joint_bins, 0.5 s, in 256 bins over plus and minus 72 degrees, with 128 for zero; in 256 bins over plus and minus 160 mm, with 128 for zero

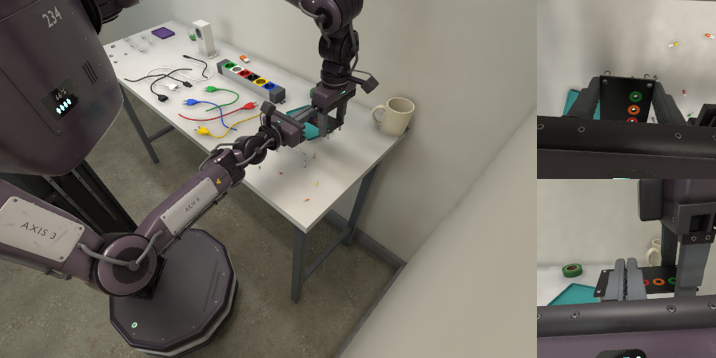R joints 33 2 -77 75 22 -5 -152, 528 263 954, 65 76 1, 76 -65 8, 2. L joints 98 36 -110 74 -73 10 88, 588 234 933, 5 -5 -100, -66 -76 0, 59. Torso joints 750. Camera 523 -361 1416, -12 63 -77, 99 13 -5

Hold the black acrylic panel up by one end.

128 128 128 126 128 130 128 7 128 128 128 128 128 128 128 114 128
